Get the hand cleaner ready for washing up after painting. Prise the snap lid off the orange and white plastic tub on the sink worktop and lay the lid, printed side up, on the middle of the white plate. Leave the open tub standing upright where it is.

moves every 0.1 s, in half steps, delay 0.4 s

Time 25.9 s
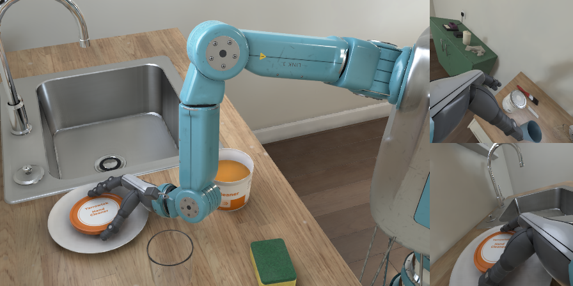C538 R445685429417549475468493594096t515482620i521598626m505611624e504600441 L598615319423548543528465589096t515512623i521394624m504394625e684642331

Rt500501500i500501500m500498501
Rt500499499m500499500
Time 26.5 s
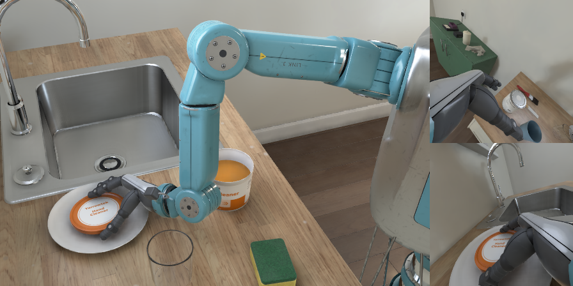C538 R445685429417550475468493594096t515483620i520596627m504612624e504600442 L598615319423548543528465589096t515512623i521394624m504394625e684642331

Rt499498499i500511496m500504497
Rt500501500i500510496
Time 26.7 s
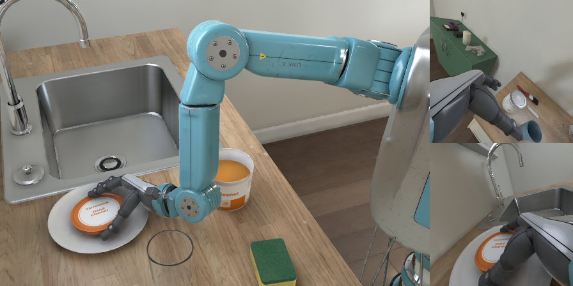C538 R445685429417550475468493594096t515481619i520596627m504612623e504600442 L598615319423548543528465589096t515512623i521394624m504394625e684642331

Ri501512494m500501499
Rt501501500i501512494m500499500
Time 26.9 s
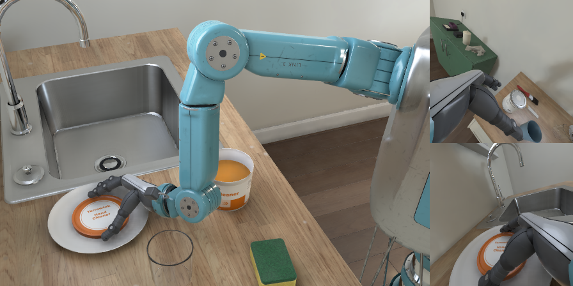C538 R445685429417550475468493594096t515479618i520599626m504614622e504600442 L598615319423548543528465589096t515512623i521394624m504394625e684642331

Ri501510495
Ri500508495
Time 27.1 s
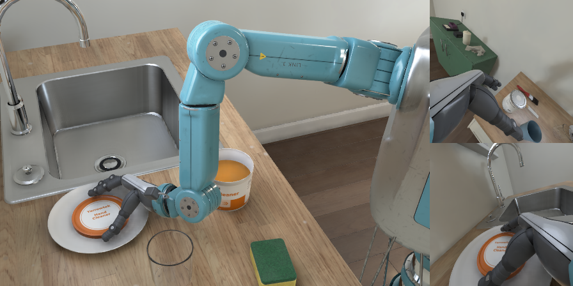C538 R445685429417550475468493594096t514479618i520602625m504617620e504600442 L598615319423548543528465589096t515512623i521394624m504394625e684642331

Rt500499500i500506496m500499500
Ri500505496
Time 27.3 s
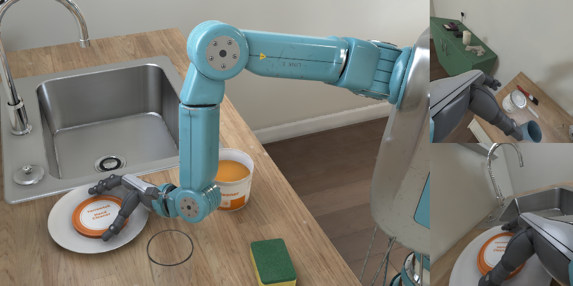C538 R445685429417550475468493594096t515480618i521607624m504617620e504600442 L598615319423548543528465589096t515512623i521394624m504394625e684642331

hold
hold
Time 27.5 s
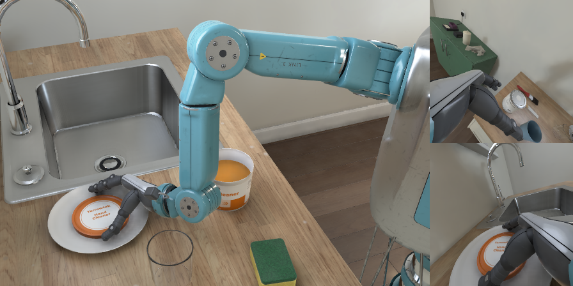C538 R445685429417550475468493594096t515480618i521610622m504616620e504600442 L598615319423548543528465589096t515512623i521394624m504394625e684642331

Ri500501499
Rt500499500i500501500m500501500
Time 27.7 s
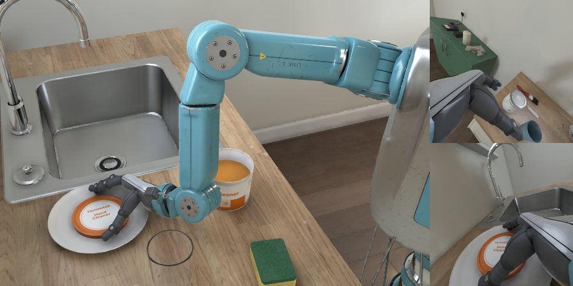C538 R445685429417550475468493594096t515479618i521613621m504615620e504600442 L598615319423548543528465589096t515512623i521394624m504394625e684642331

R500490500
R502476501t500498499i500503498m500503498
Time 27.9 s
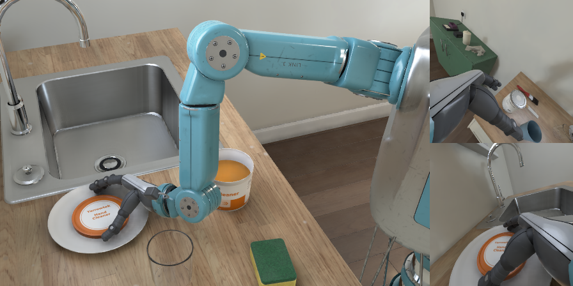C538 R445685429417550475468493594096t515479618i521614619m504615620e504600442 L598615319423548543528465589096t515512623i521394624m504394625e684642331

R507456503t504494496i500505496m500505496
R513438500t498498498i500502498m500502498
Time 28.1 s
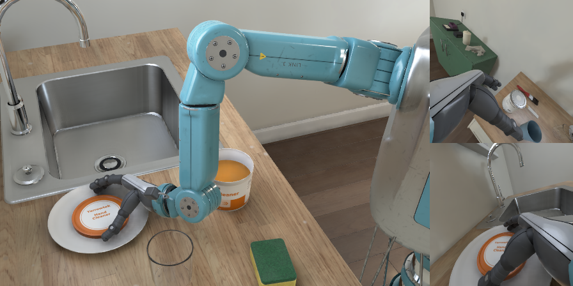C538 R445685429417550475468493594096t515479618i521615619m504615620e504600442 L598615319423548543528465589096t515512623i521394624m504394625e684642331

R520432497t496494496i500506495m500506495e518438513
R530434494t498491492i500510492m500510492e523438507
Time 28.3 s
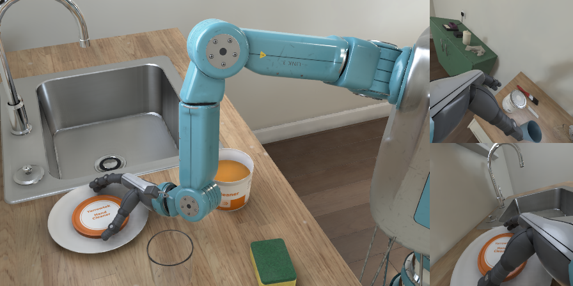C538 R446682429417550475468493594096t515478618i521616619m504616620e504598443 L598615319423548543528465589096t515512623i521394624m504394625e684642331

R537436493t501490492i500511491m500511491
R540440491i500507494m500507494
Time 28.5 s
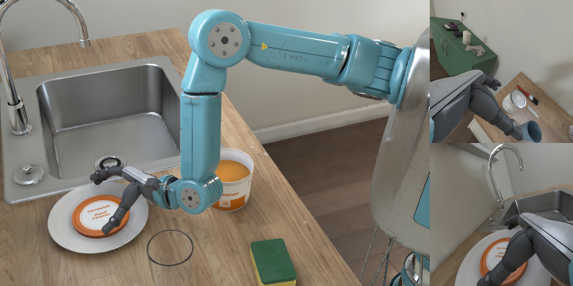C538 R447676429417550475468493594096t517475616i521619616m504619617e505593445 L598615319423548543528465589096t515512623i521394624m504394625e684642331

R535450492t501497496
R530460494t500498498e514474514
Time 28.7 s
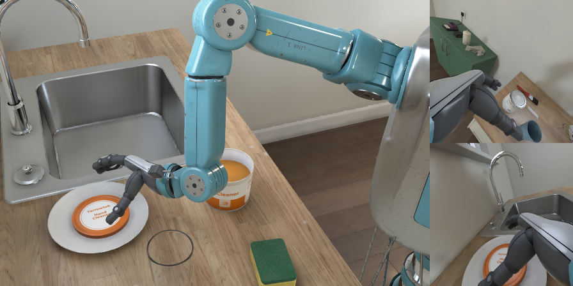C538 R450669429417550475468493594096t513471613i521623613m504623614e508586446 L598615319423548543528465589096t515512623i521394624m504394625e684642331

R521470495e506486524
R514480497e502496522
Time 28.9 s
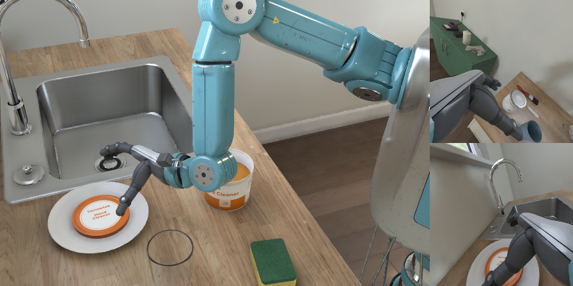C538 R454662428417550475468493594096t515465608i521629608m504630609e511580447 L598615319423548543528465589096t515512623i521394624m504394625e684642331

R507490498
hold
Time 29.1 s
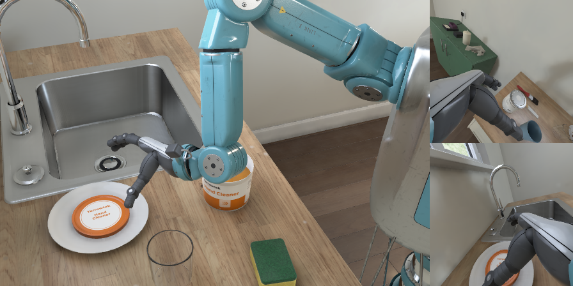C538 R458657427417550475468493594096t515464606i521630607m504630608e512577448 L598615319423548543528465589096t515512623i521394624m504394625e684642331

hold
hold
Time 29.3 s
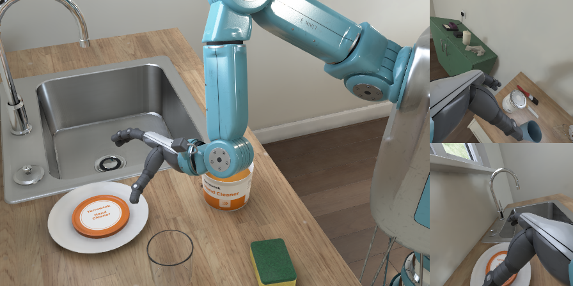C538 R459655427417550475468493594096t515464606i521630607m504630608e513576451 L598615319423548543528465589096t515512623i521394624m504394625e684642331

hold
hold
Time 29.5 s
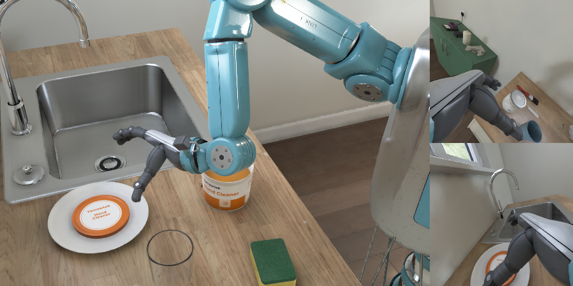C538 R460655426417550475468493594096t515464606i521630607m504630608e513576451 L598615319423548543528465589096t515512623i521394624m504394625e684642331

hold
hold
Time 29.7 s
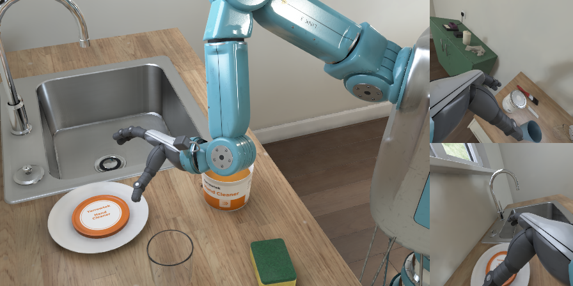C538 R460655427417550475468493594096t515464606i521630607m504630608e513576451 L598615319423548543528465589096t515512623i521394624m504394625e684642331

hold
hold
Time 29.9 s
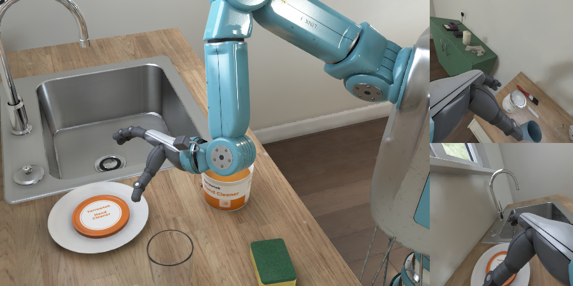C538 R460655426417550475468493594096t515464606i521630607m504630608e513576451 L598615319423548543528465589096t515512623i521394624m504394625e684642331

hold
hold
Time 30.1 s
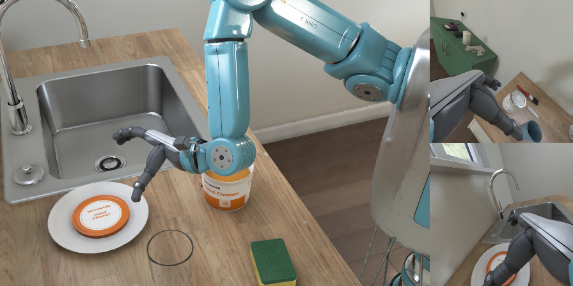C538 R460655427417550475468493594096t515464606i521630607m504630608e513576451 L598615319423548543528465589096t515512623i521394624m504394625e684642331

hold
hold
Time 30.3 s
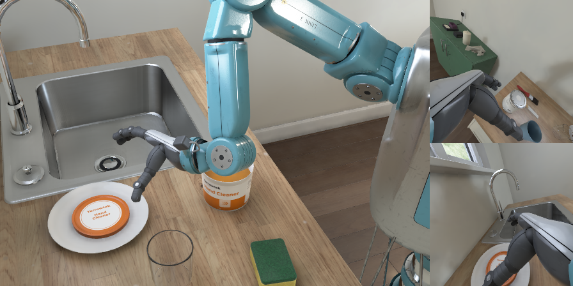C538 R460655427417550475468493594096t515464606i521630607m504630608e513576451 L598615319423548543528465589096t515512623i521394624m504394625e684642331

done
